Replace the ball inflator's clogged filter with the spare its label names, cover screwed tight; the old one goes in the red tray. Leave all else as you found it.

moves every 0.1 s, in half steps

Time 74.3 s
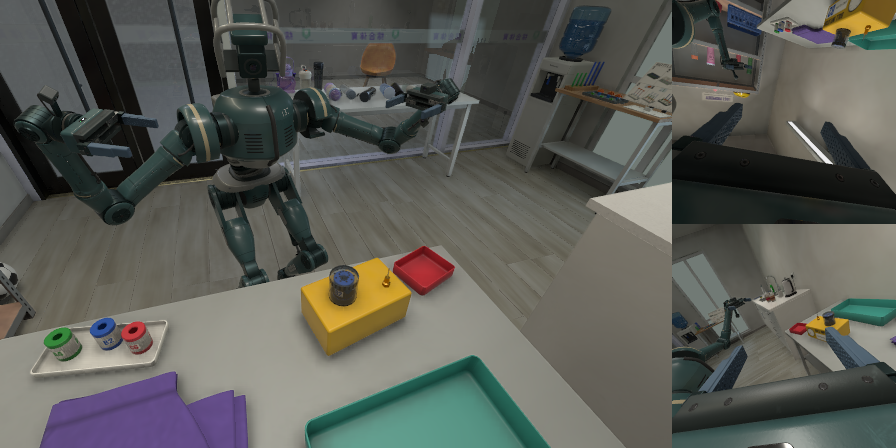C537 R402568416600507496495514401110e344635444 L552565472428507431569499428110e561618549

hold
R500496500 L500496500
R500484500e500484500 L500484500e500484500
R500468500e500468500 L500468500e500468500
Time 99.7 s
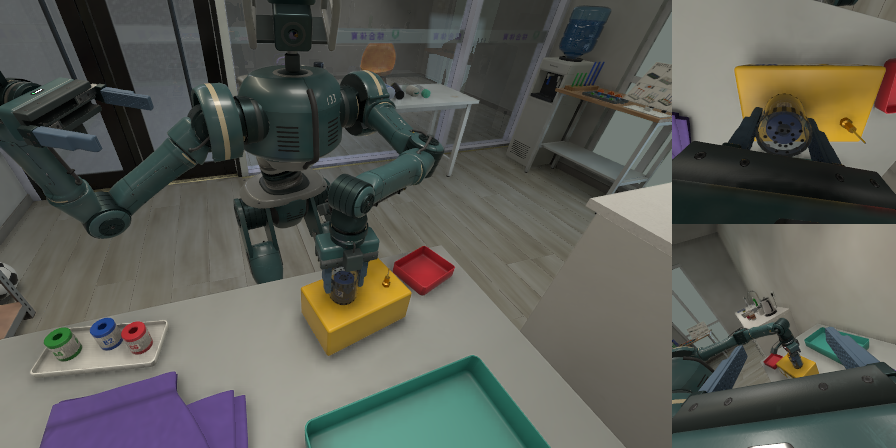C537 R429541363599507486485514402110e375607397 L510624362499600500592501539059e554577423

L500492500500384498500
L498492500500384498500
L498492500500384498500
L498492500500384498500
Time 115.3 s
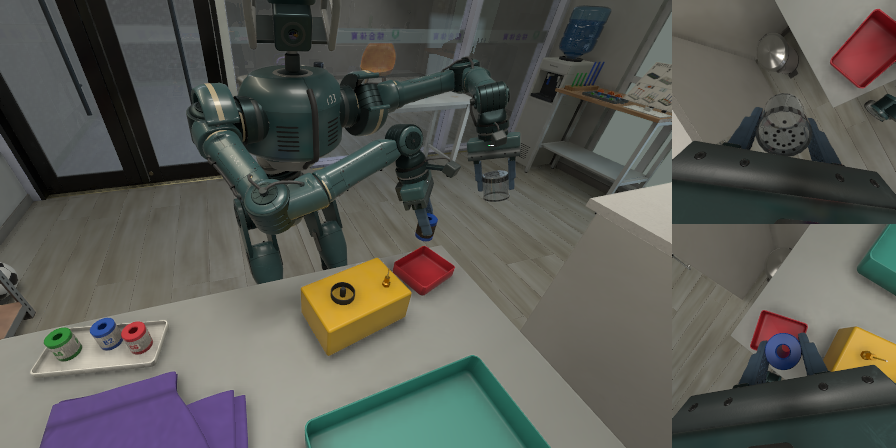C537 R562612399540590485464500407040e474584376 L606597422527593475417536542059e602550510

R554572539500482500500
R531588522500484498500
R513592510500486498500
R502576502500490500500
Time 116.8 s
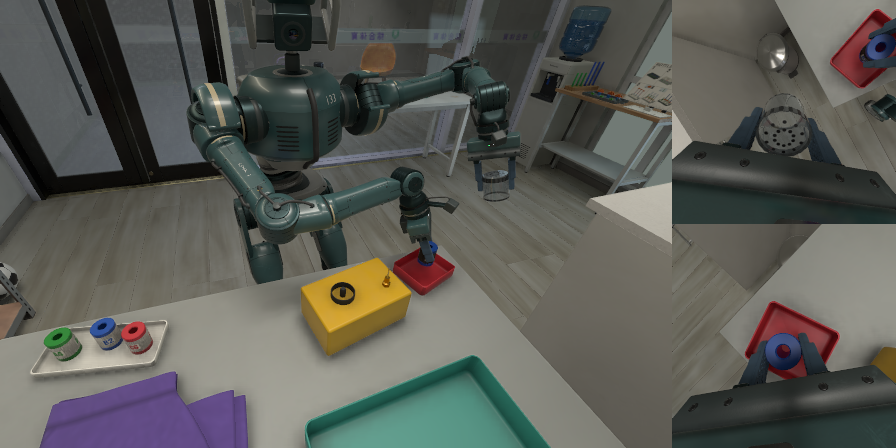C537 R568638404542590490476500403040e475596382 L606597422527593475417536542059e602550510

R500544500
R500536500
R500524500
R500516500
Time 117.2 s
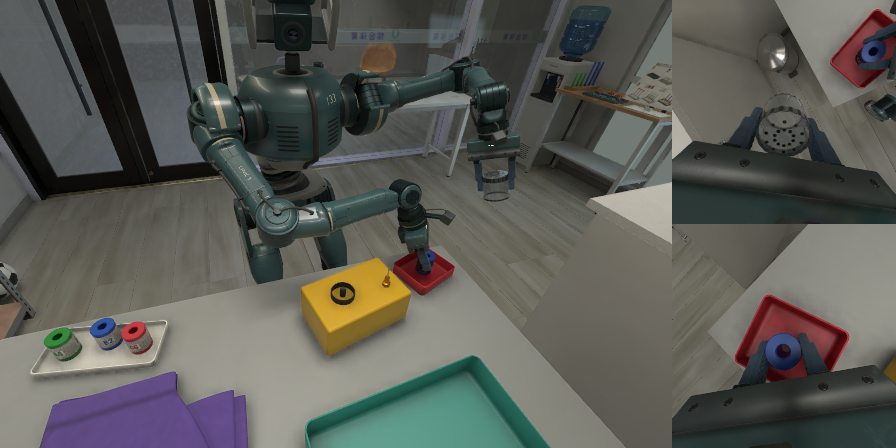C537 R568645404542590490476500403040e475599383 L606597422527593475417536542059e602550510

R500514500
R500508500
hold
hold
R498492500
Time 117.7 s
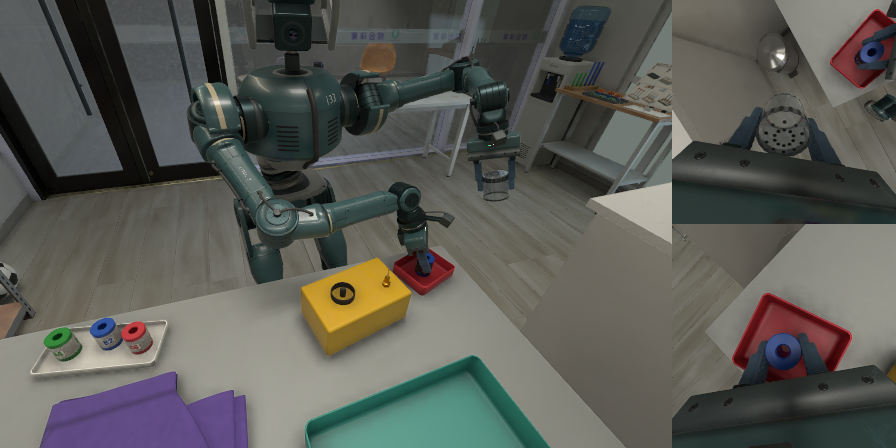C537 R568646404542590490476500403040e474600383 L606597422527593475417536542059e602550510

hold
hold
hold
R502508500500500500524
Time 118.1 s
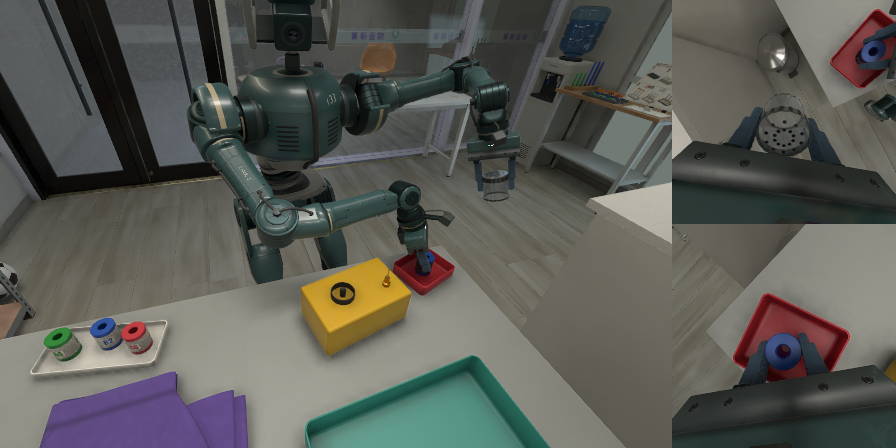C537 R568646404542590490476500403040e474599383 L606597422527593475417536542059e602550510

hold
hold
hold
hold
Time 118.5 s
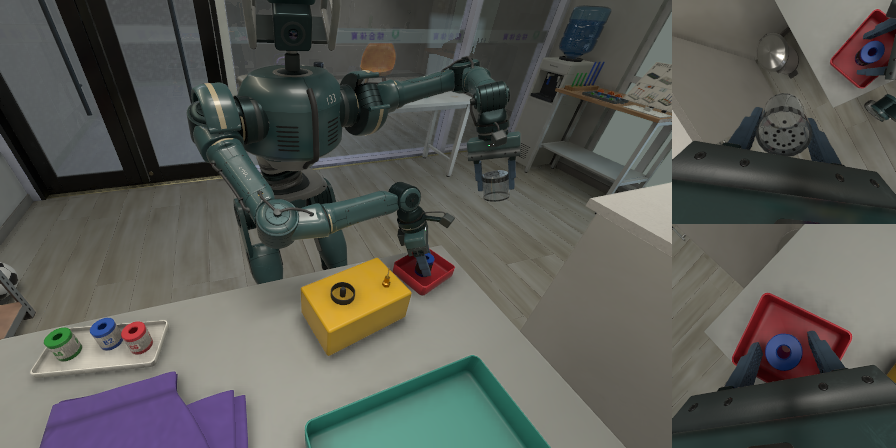C537 R568647404542590490476500403064e475600383 L606597422527593475417536542059e602550510

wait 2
R500488500
R502472500
R498444498500506500500
R490418497500516500500
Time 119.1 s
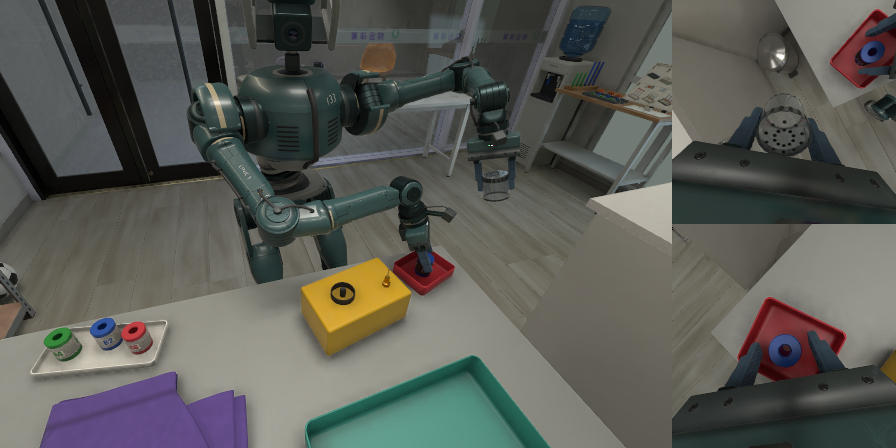C537 R568641404542590489475500403064e475597383 L606597422527593475417536542059e602550510

R467412488500526500500
R440426478502534500500
R417454469502538500500
R404480464502540500500
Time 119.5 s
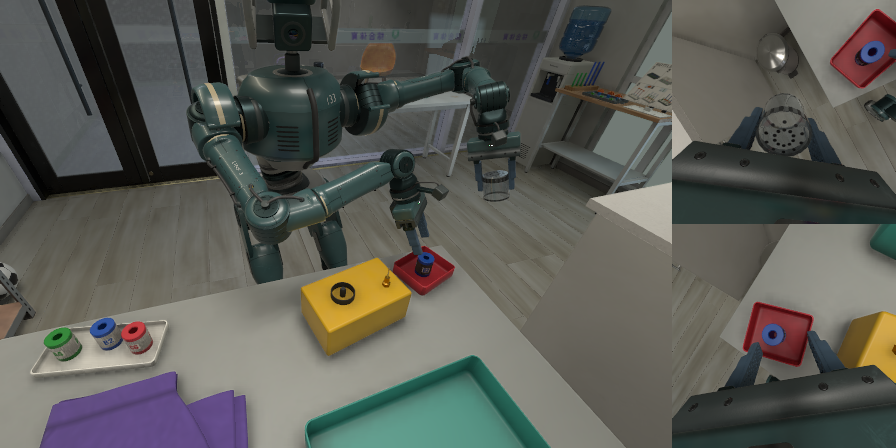C537 R557625400538590481454501411064e471592377 L606597422527593475417536542059e602550510

R396496461502542500500
R394502462500542500500
R392502462500540500500e428498467
R392502462502540502500e424468460
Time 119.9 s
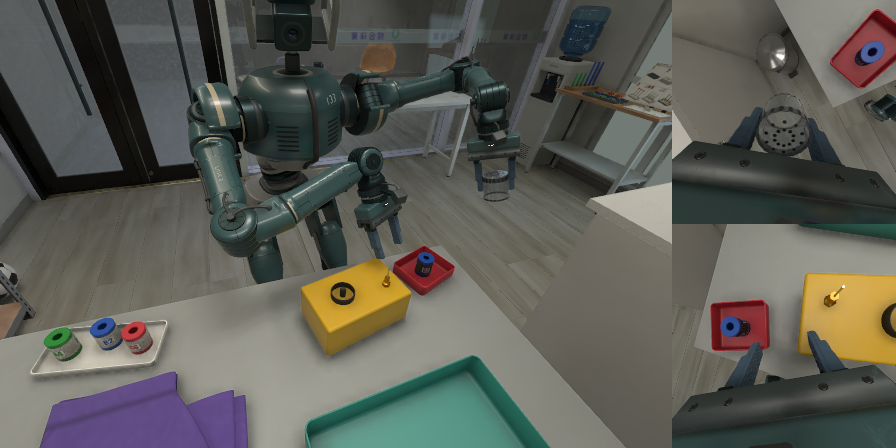C537 R535625392532590471430502428064e456594370 L606597422527593475417536542059e602550510

R392502462502540502500e422458462
R394502464502540500500e421462470
R392502464502542500500e416466475
R392502464502542502500e418466482
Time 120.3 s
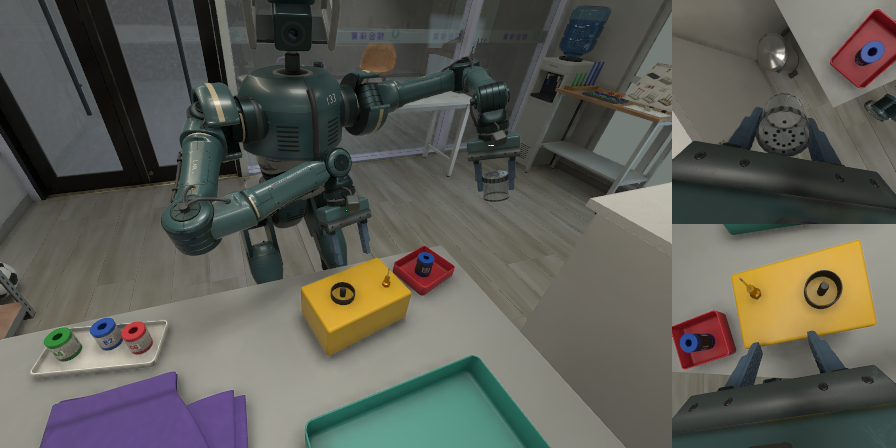C537 R513625384522590464413502451064e439586363 L606597422527593475417536542059e602550510

R392502464502540502500e411466487
R392502464502540502500e408462493
R392502464502540500500e401472502
R392502464502542500500e402488512
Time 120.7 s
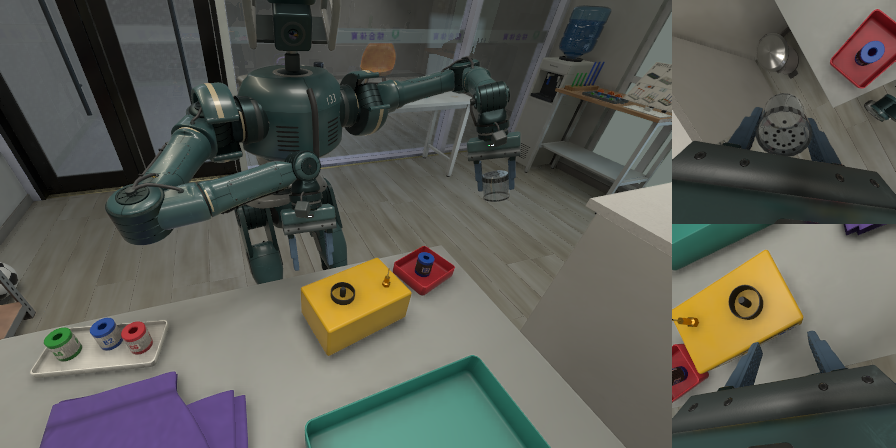C537 R490625377511591460402502479064e419579361 L606597422527593475417536542059e602550510

R391502466502540502500e403494520
R391500466502540502500e400492528
R393500466502540500500e397484535
R393500466500540500500
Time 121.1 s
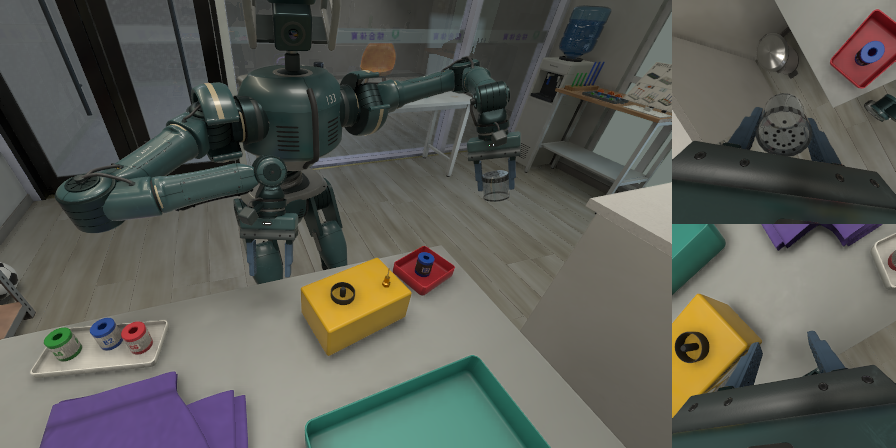C537 R468625370499592460400502508064e398577367 L606597422527593475417536542059e602550510

R393500466500540502500
R393500466502540502500
R393500466502540500500
R391500468500540500500
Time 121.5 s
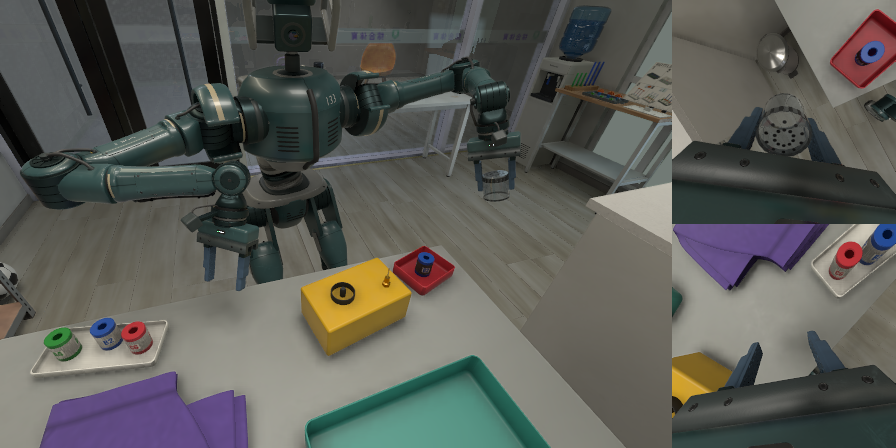C537 R445625363487592463407502537064e378574380 L606597422527593475417536542059e602550510

R391500470500540500500
R393500468502540500500
R395500469502540500500
R395500469500540502500
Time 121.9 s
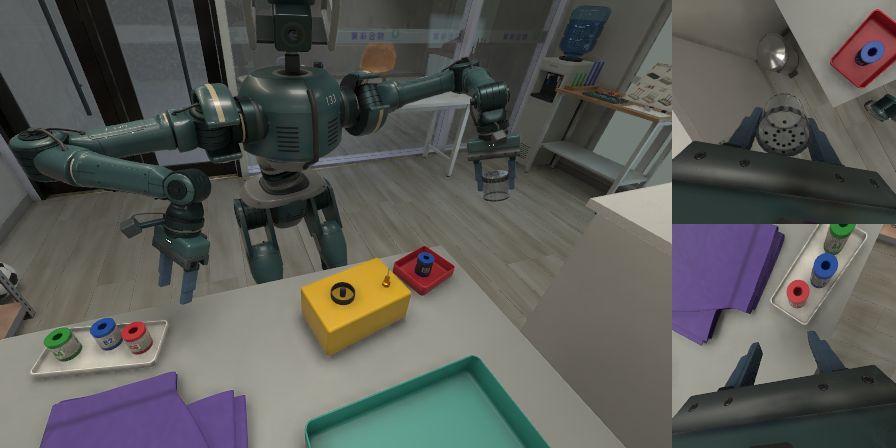C537 R423625356477592469422501562064e364569395 L606597422527593475417536542059e602550510

R395500471500540502500
R393500470500540500500
R399510471502538500500
R401520471502538500500
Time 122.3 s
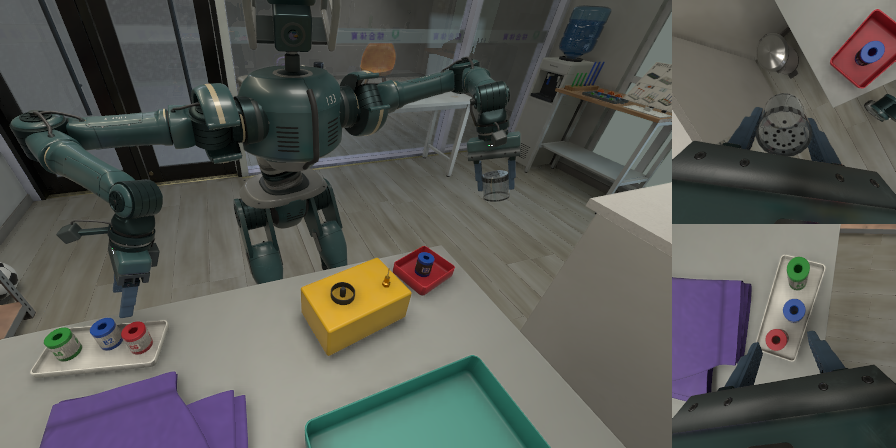C537 R401625350469592477443501582064e358565406 L606597422527593475417536542059e602550510

R426532479500528502500
R459536489500514502500
R484528496
R496512500500500500500
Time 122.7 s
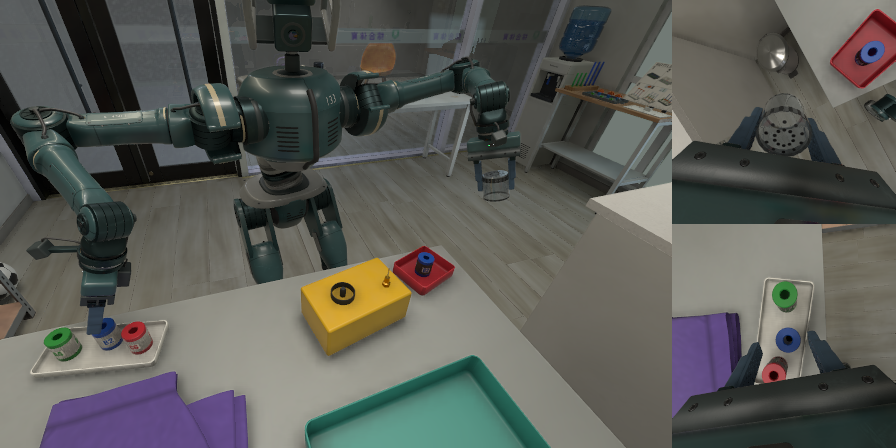C537 R390632347465592482454500589064e357564408 L606597422527593475417536542059e602550510

hold
hold
hold
R494516499500500500494
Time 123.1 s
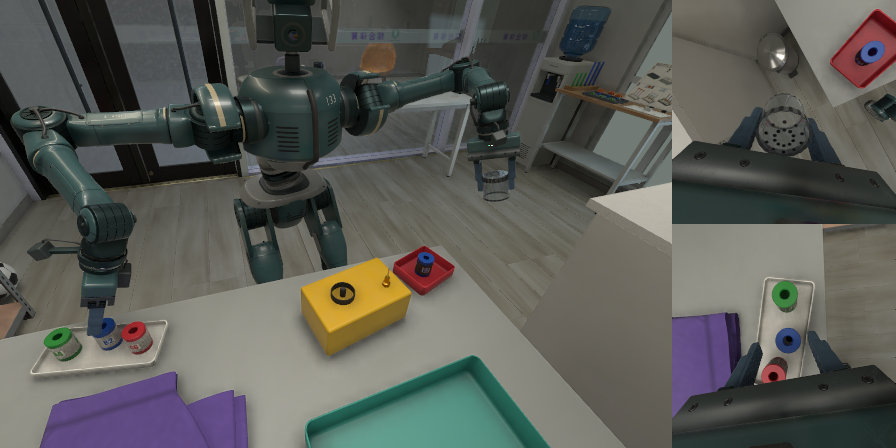C537 R390632347465592482454500589064e357564408 L606597422527593475417536542059e602550510

R490532499
R492548501
R496554501
R498550500
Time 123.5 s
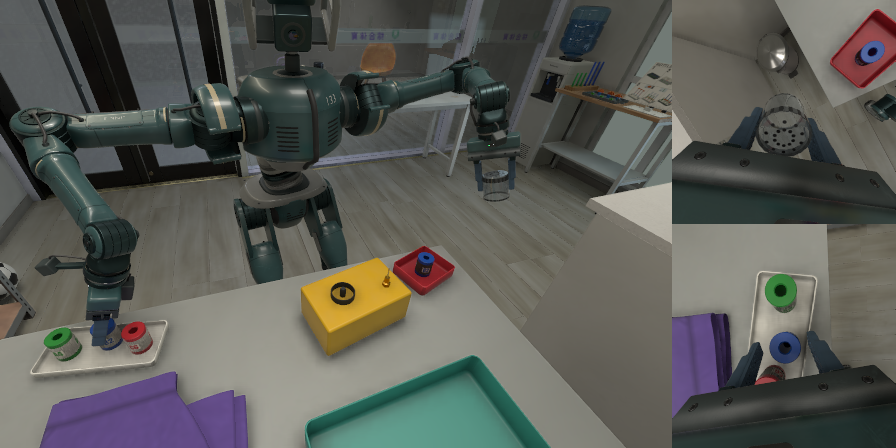C537 R389642347465592482454500589058e358565407 L606597422527593475417536542059e602550510

R500540500
R500522500
hold
R500500500
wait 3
R500500500500500500470
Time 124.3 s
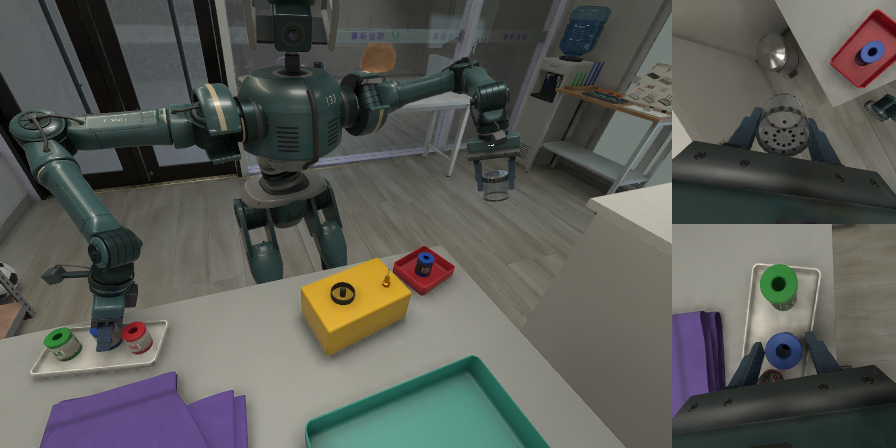C537 R389646347465592482454500589058e358565405 L606597422527593475417536542059e602550510

hold
hold
hold
hold
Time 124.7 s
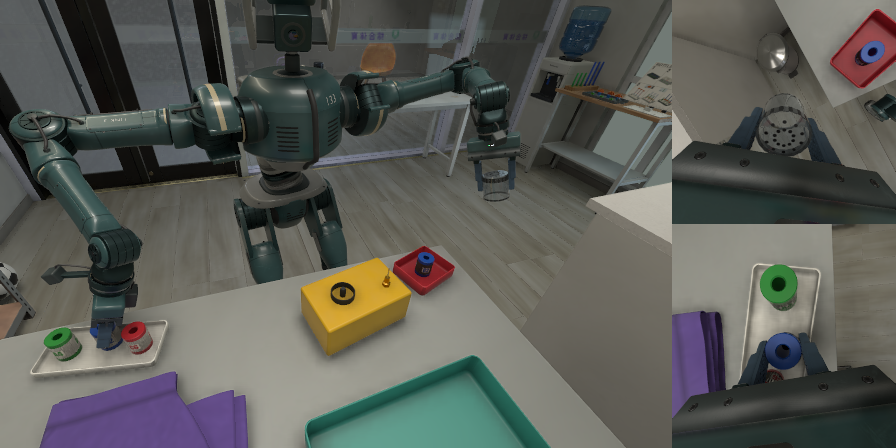C537 R389646347465592482454500589041e358565405 L606597422527593475417536542059e602550510

hold
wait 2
R500478500
R500454500
R500424500
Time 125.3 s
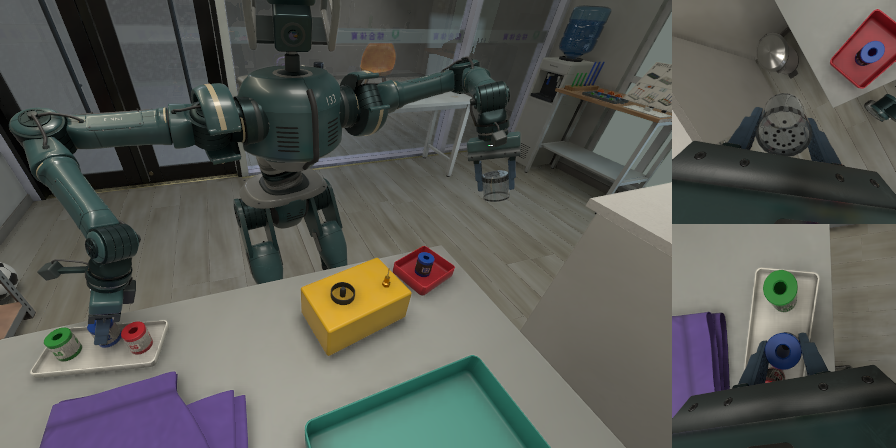C537 R389642347466592482454500589040e358564406 L606597422527593475417536542059e602550510

R502404502500498500500e489496527
R508396501500486500500
R518404500500472500500
R534414502500464502500
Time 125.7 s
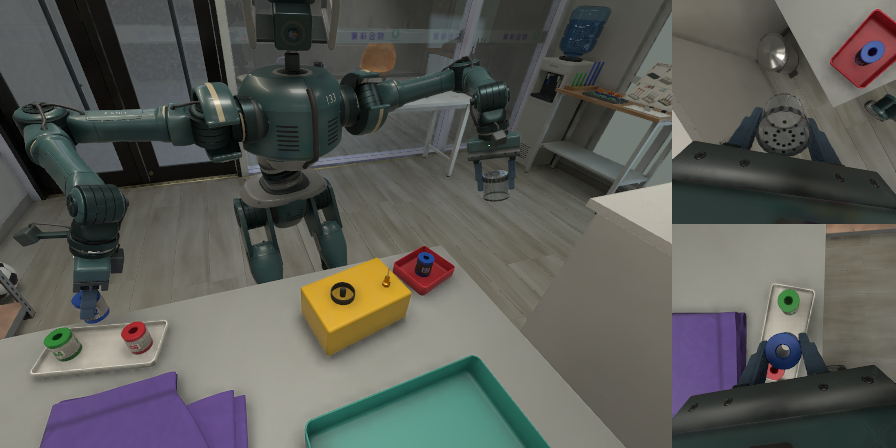C537 R390624347467592479448500585040e356563412 L606597422527593475417536542059e602549510

R554424505500460502500
R572442505500460500500
R586460507500460500500
R596478508500460500500
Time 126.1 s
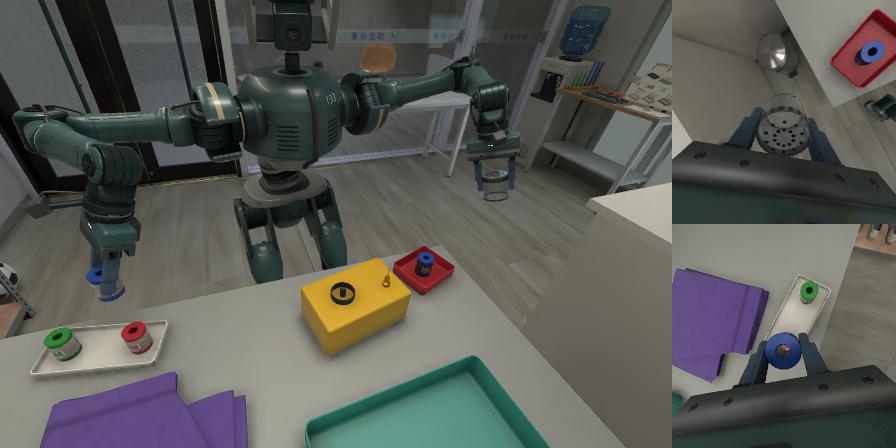C537 R404609348475592470424500564040e357564408 L606597422527593475417536542059e602550510

R600490508500460500500
R599498510500460500500
R599500510502460500500
R599500510502460500500
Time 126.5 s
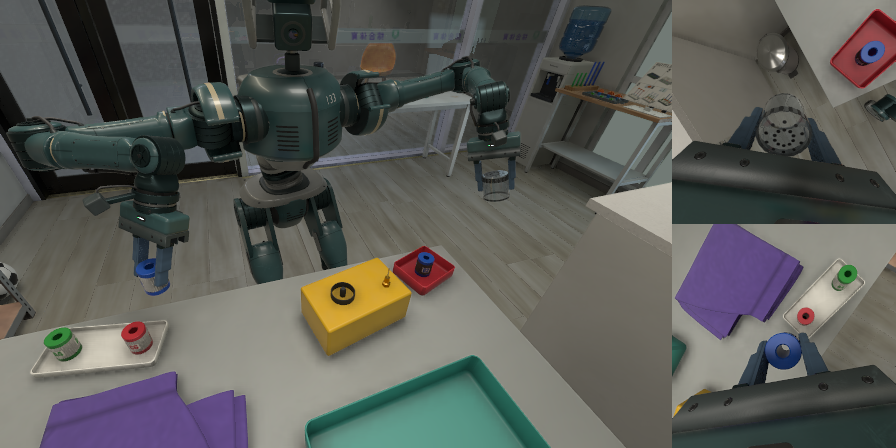C537 R425608350484592464408500540040e364567395 L606597422527593475417536542059e602550510

R601500511500460498500
R599500510500460498500
R599500512500460500500e558508437
R599500512500460500500
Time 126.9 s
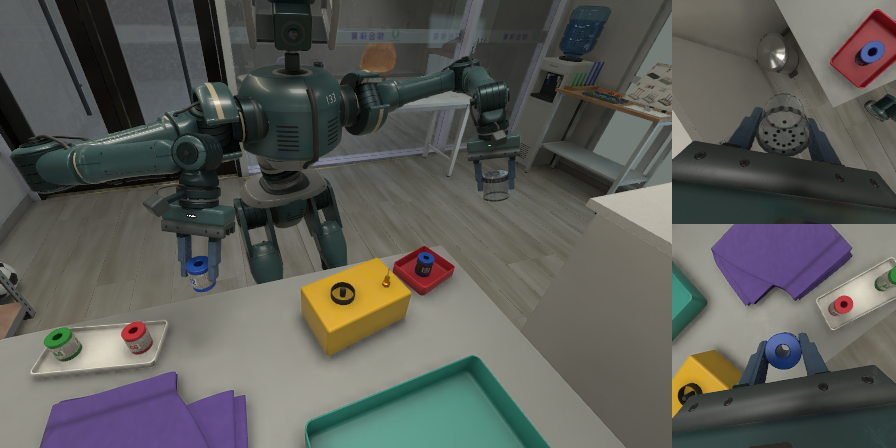C537 R446608353495592462401500512040e375570382 L606597422527593475417536542059e602550510

R601500511498460500500
R601500513500460498500
R599500512500460500500
R599500514500460500500
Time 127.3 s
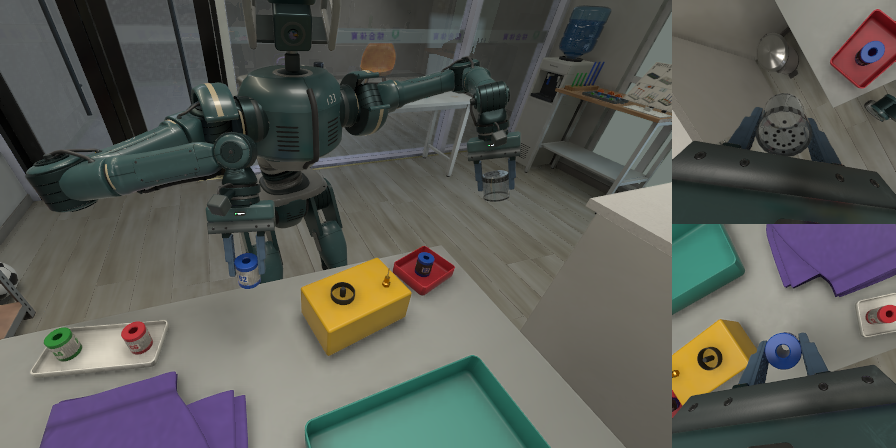C537 R467608355507592462402500483040e390572371 L606597422527593475417536542059e602550510

R601500515500460500500
R601500513500460498500
R599498512500460498500
R597500514500460500500
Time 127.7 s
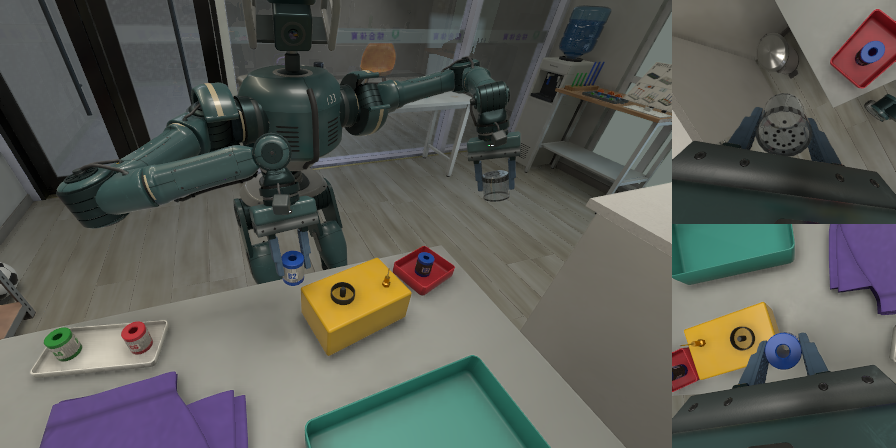C537 R488608358518592466411500455040e406574364 L606597422527593475417536542059e602550510

R597502516500460500500e575498483
R593516514500462500500
R583530512498464498500
R553542509498474498500
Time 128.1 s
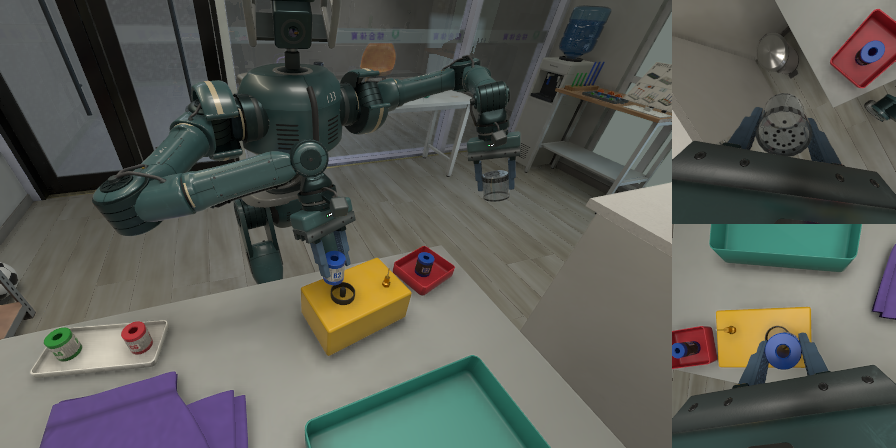C537 R507611361526592472427500432040e421575361 L606597422527593475417536542059e602549510

R528540505500484500500
R508526501
R502510500500498500500
hold
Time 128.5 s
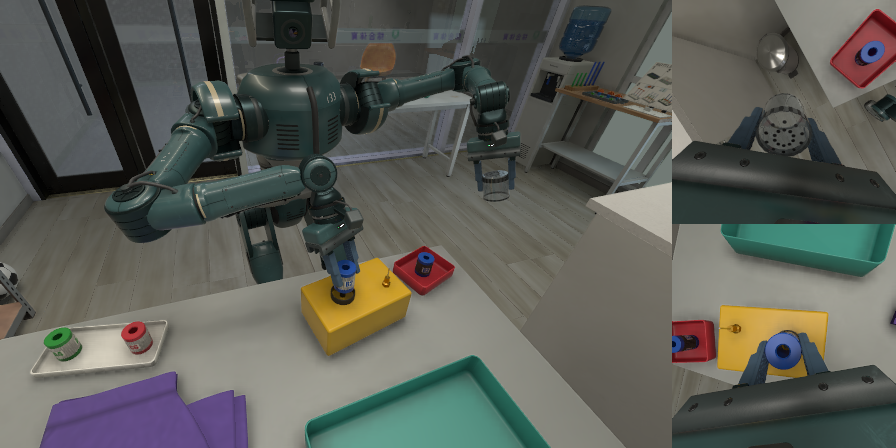C537 R511617362528592473432500427040e423578361 L606597422527593475417536542059e602549510

hold
hold
R498508500 Le500512500
R498516500
R498518500
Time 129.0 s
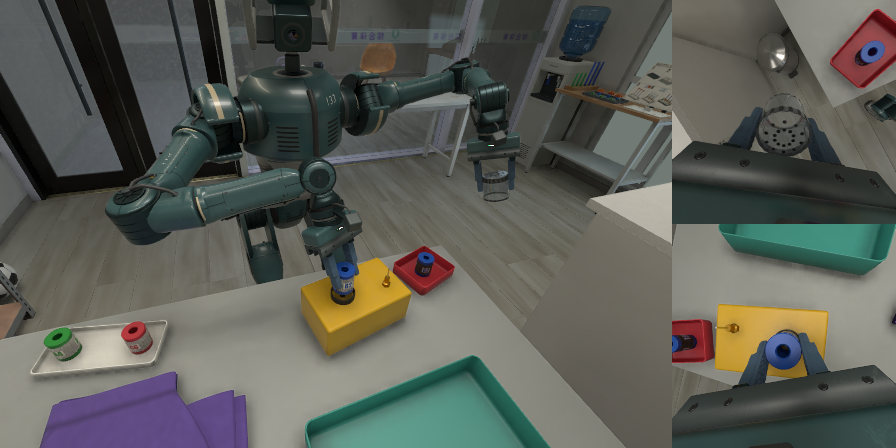C537 R510618362528592473432500427040e422580361 L606597422527593475417536542059e602551510

R500516500
R500520502
R500520500
R498524500
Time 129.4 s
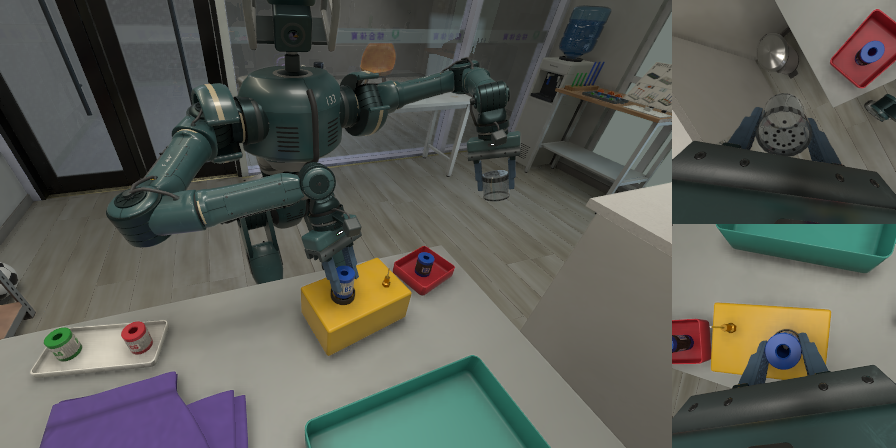C537 R510621362529592473432500427040e422581361 L606597422527593475417536542059e602550510

R498528500
R498528498
R498526498
R498520500
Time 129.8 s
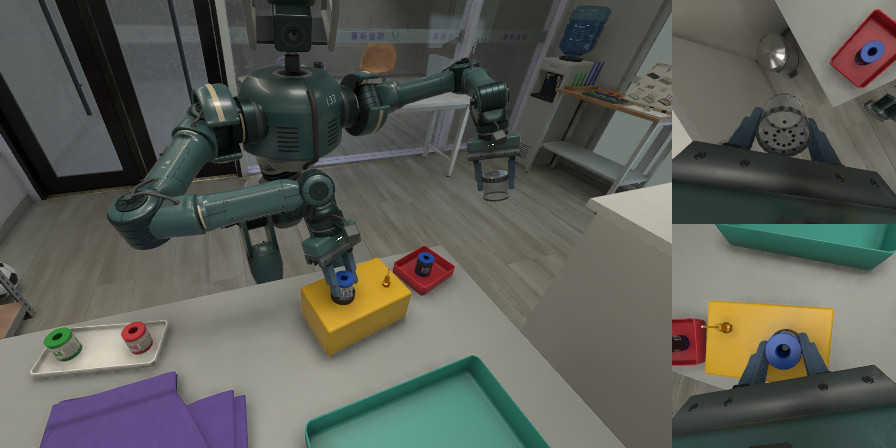C537 R510624362529592473432500427041e422583362 L606597422527593475417536542059e602550510

hold
hold
R498512500502500502523 L485500488502502500500
R498506500 L467500476504506502500
